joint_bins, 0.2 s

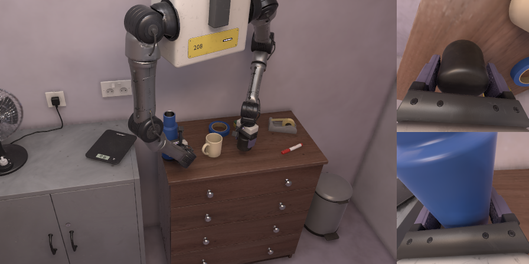R joints 2 8 -100 50 -84 76 -137, -148 -46 106, -99 8 -13, 8 100 0, 74. L joints -37 36 -35 101 3 -51 144, 32 266 100, 0 -1 -100, -99 -12 0, 71. Torso joints 758. Base. Camera 1076 -729 1227, -65 45 -61, 54 84 4

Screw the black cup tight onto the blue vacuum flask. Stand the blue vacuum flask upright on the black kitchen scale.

128 129 128 130 128 128 129 174 131 128 131 154 132 100 131 168 127 128 128 128
